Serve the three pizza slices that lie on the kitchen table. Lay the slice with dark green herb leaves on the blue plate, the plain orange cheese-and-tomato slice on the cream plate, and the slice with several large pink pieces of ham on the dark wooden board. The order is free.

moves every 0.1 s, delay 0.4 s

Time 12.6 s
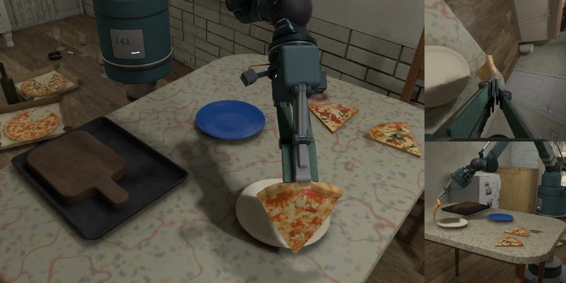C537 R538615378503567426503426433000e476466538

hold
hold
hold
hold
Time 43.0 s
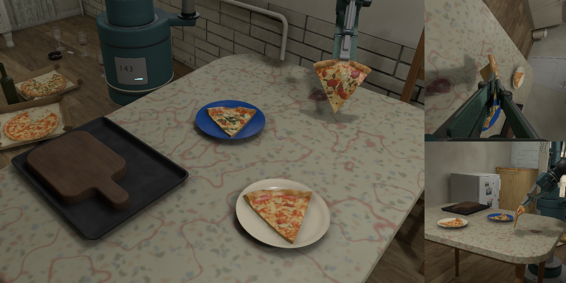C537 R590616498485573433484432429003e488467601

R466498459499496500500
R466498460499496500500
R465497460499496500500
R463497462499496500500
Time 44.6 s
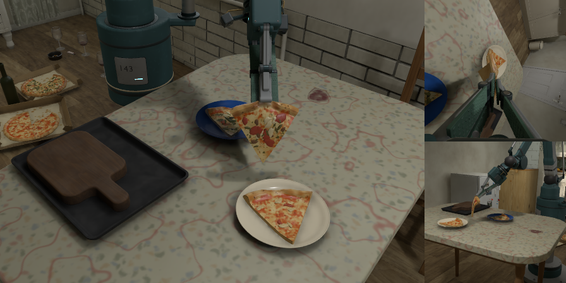C537 R527613439501573431501431427003e456459587

R452498478499497501500
R451498479499497500500
R450497482499497500500
R450498484499497501500
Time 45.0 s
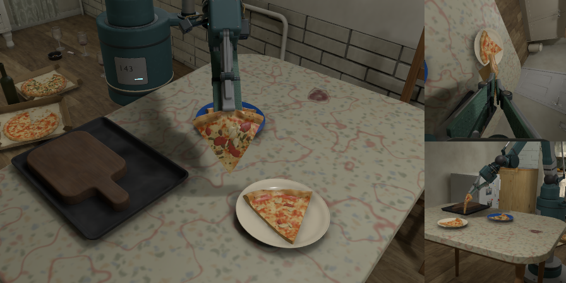C537 R506612429505573432505431428002e447457586

R450498485499497501500
R449498486499497501500
R448497489499497501500
R448498491499497501500
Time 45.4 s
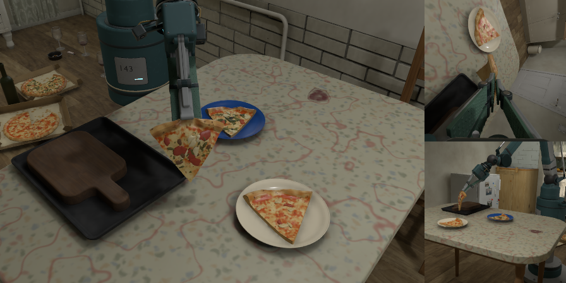C537 R484611420510572432509431428002e439457584

R448498493499497501500
R447498495500497500500
R447498497500497500500
R447499498499497501500
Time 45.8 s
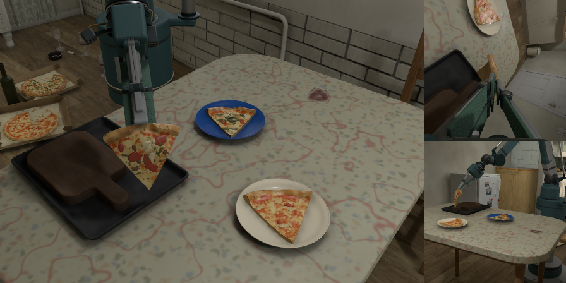C537 R461610414514572432514430429002e431456583

R451499499499498501500
R456498500500498501500
R467499500
R479499500500500501500
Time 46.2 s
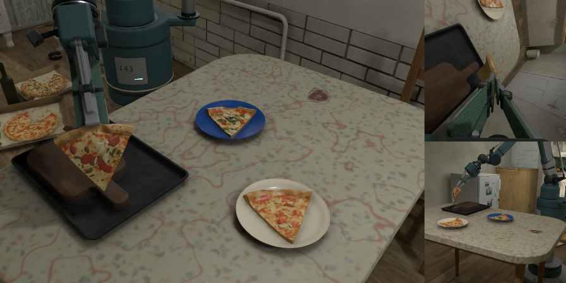C537 R437609412519571433518430431002e423456583

R490500500
hold
hold
hold
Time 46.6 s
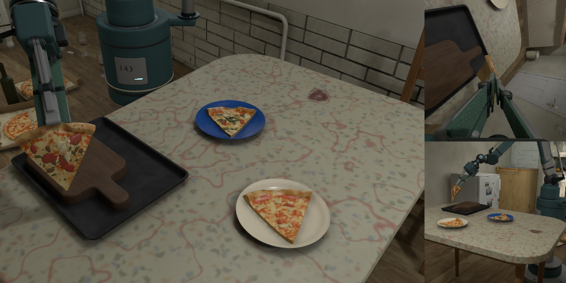C537 R420609412521571433520430432002e417456582

hold
R500500500
R501500500
hold
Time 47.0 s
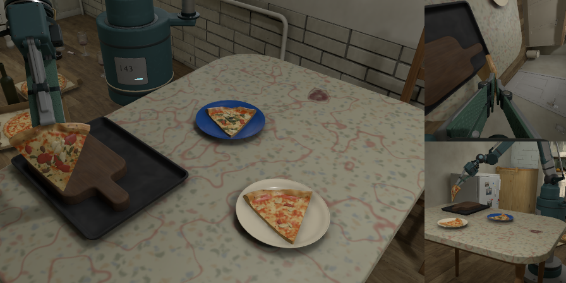C537 R418609412520571433521430432002e416456582

hold
hold
hold
hold
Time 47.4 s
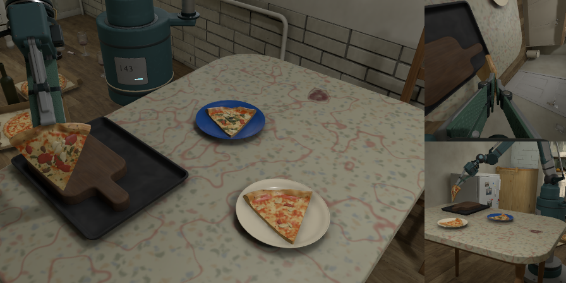C537 R419609412520571433521430432002e416456583

hold
hold
hold
R498508505
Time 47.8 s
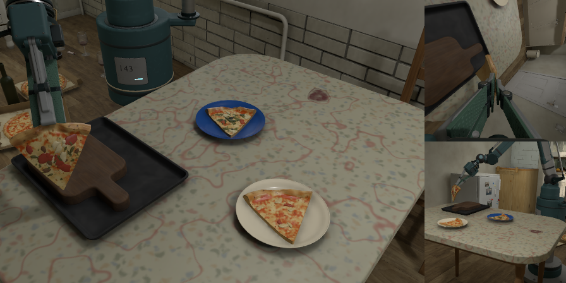C537 R419609412520571433521430432002e416456583

R496516511
R494516520
R492514527
R490514531
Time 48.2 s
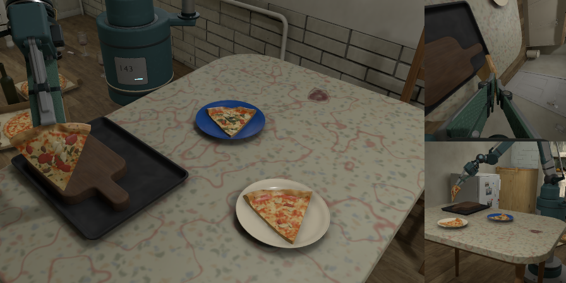C537 R419609413520571433521430432002e416456583

R490517530
R491520529
R492524527
R492527525
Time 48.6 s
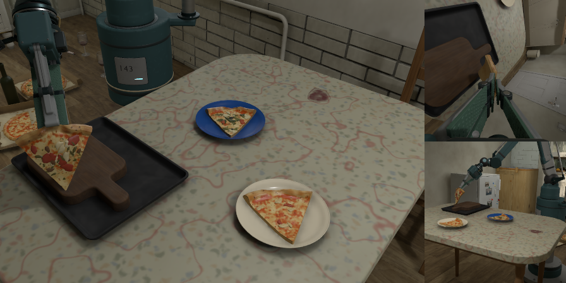C537 R416616422520571432520429432002e415456583

R493529522
R494530519
R495530517
R495528514
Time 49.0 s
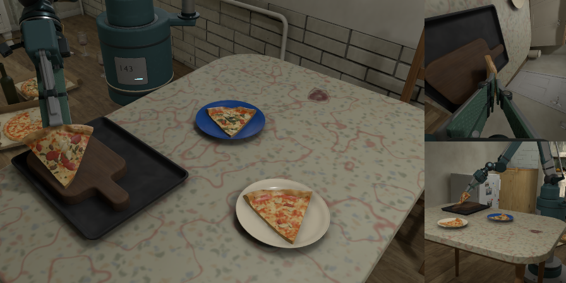C537 R412626435520570432520429433002e413456583

R496524511
R498519508
R499513506503499501518
R499507503
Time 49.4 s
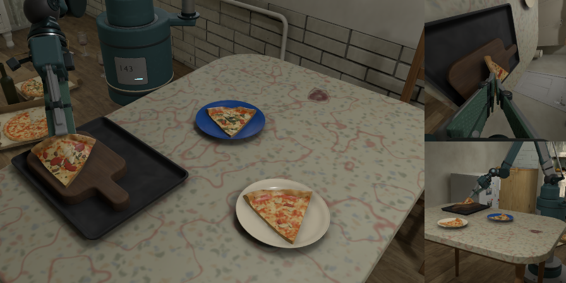C537 R409639444520570431520428433002e410460574

R499502501502500500500
hold
hold
hold
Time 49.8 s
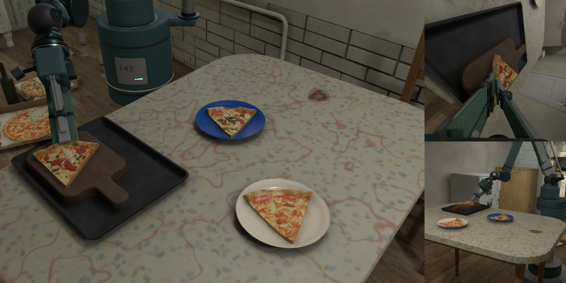C537 R408646447521571432521429432002e408463567

hold
hold
hold
hold
hold
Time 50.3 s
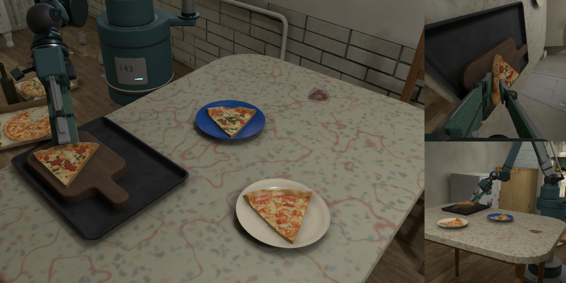C537 R408646447520572433521430431021e408463567

R499500500
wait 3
R500494501
R499486502500500500508
R500477501
R500472499
R501476499
R501484498
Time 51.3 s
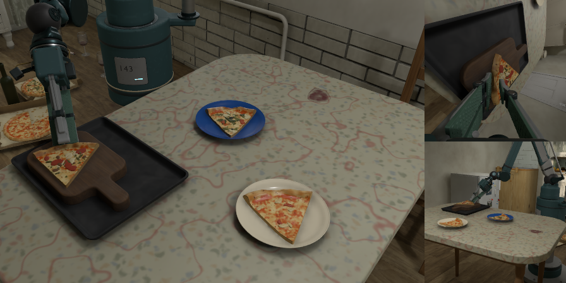C537 R408645447521572433521430431021e408463568

R500492498
hold
hold
hold
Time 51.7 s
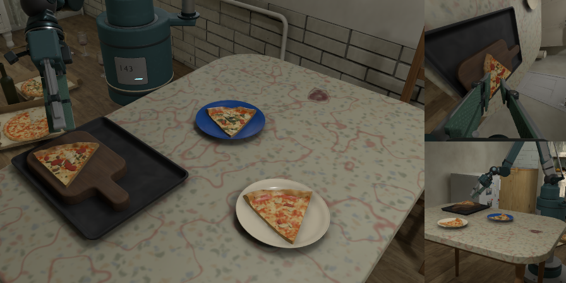C537 R408635448520573434521431430029e411457581

hold
hold
R500494502500500500540
R499486505500500500540
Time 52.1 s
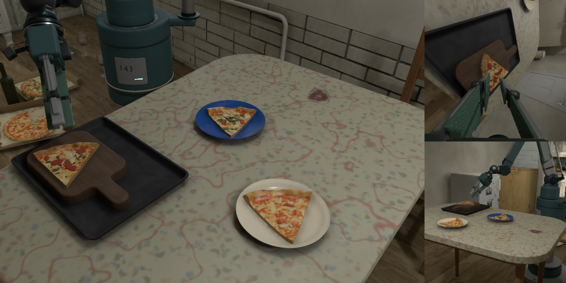C537 R408633447520572434521431431029e411456582

R497475510499500500540
R496466512499500500540
R496460514499500500540
R496462513499500500540
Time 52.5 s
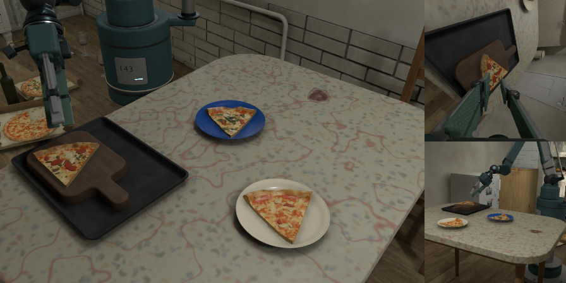C537 R408631448521572434521430431029e411456584

R497472510499500500540
R499483505498500500540
R500493501498500500540
R500498501499500499540
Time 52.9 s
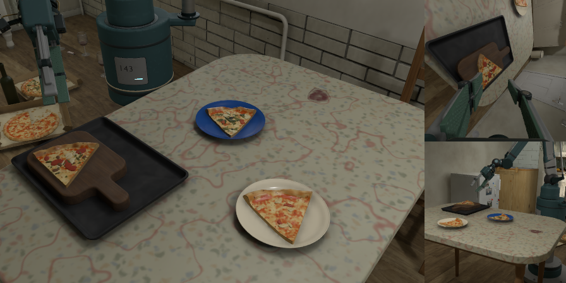C537 R406615453520572434521431431069e415451603

R500500500499501499540
R500500500499500500540
R500501500500500500533
hold
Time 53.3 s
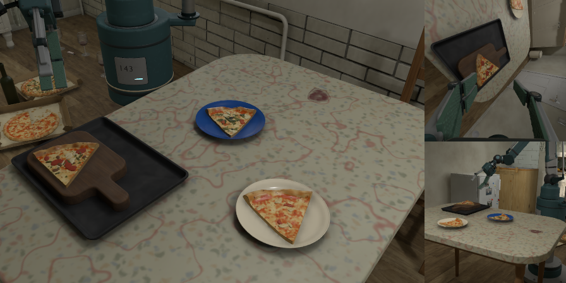C537 R406609455520572434521431431108e417449614

hold
hold
hold
hold
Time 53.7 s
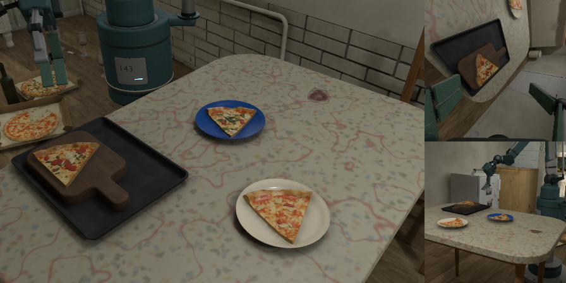C537 R405609455521572433521430431164e417449614

hold
hold
hold
hold
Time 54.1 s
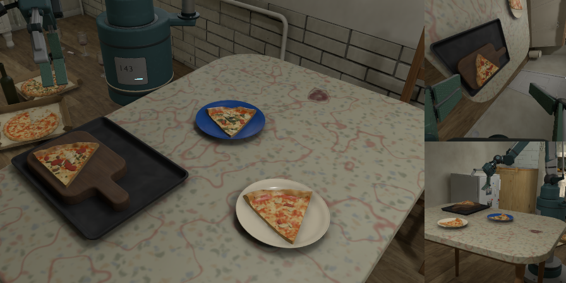C537 R405609455520572433520430431164e417449614

hold
hold
hold
hold
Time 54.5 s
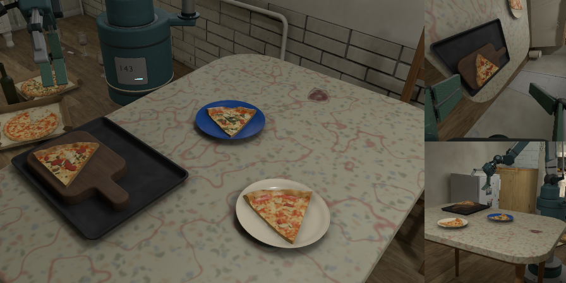C537 R405609455520572433520430431164e417449614

done
